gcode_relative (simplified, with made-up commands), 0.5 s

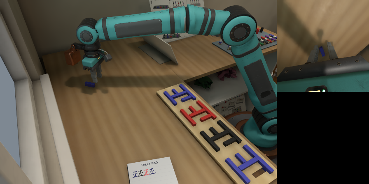R 737 562 82, -1 0 -100, -37 93 0, 30. Base. Camera 92 987 644, 51 -56 -66, -74 -67 -1

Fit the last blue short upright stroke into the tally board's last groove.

G91 G1 X41.5 Y3.1 Z-32.2 A-0.1 B0.2 C3.0 S29.7
